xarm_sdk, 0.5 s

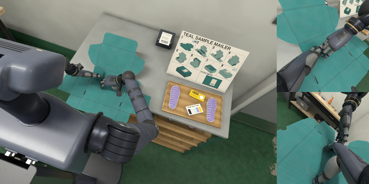R 445 -17 835, 1 3 -100, -3 100 3, 96, tips 15 -12 123, 21 106 124, 4 107 125, -13 107 122, -28 102 104. L 395 82 889, -43 -47 -77, -90 23 36, 30, tips 55 -104 74, 27 -143 97, 5 -154 102, -18 -145 97, -40 -122 86. Base. Camera -39 -268 1856, 46 7 -88, 32 -94 10
right.set_servo_cartesian([445.2, -17.3, 834.9, 178.3, 0.6, -178.1])
right.set_gripper_position(850)
right.move_thumb(14.8, -11.6, 122.5)
right.move_index(20.8, 105.8, 124.0)
right.move_middle(4.0, 106.8, 125.1)
right.move_ring(-12.6, 107.3, 121.7)
right.move_little(-27.8, 102.0, 103.5)
left.set_servo_cartesian([395.5, 81.7, 888.9, 154.9, -31.7, -90.4])
left.set_gripper_position(262)
left.move_thumb(55.4, -103.8, 74.3)
left.move_index(26.5, -143.1, 96.7)
left.move_middle(5.3, -153.8, 101.6)
left.move_ring(-17.7, -144.8, 97.1)
left.move_little(-39.6, -122.4, 85.5)
base.move(0.0, 0.0, 0.0)

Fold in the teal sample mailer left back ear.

right.set_servo_cartesian([444.1, -17.1, 823.6, 179.7, -0.1, -178.5])
right.move_thumb(17.8, -8.6, 123.5)
right.move_index(20.8, 105.9, 123.9)
right.move_middle(1.2, 109.5, 125.5)
right.move_ring(-13.0, 106.8, 122.0)
right.move_little(-28.4, 104.2, 102.0)
left.set_servo_cartesian([368.1, 190.5, 902.5, 158.5, -39.2, -117.0])
left.set_gripper_position(259)
left.move_thumb(55.4, -103.8, 74.4)
left.move_index(26.5, -143.2, 96.7)
left.move_middle(5.4, -154.1, 101.2)
left.move_ring(-17.3, -144.7, 97.9)
left.move_little(-40.4, -122.6, 85.6)
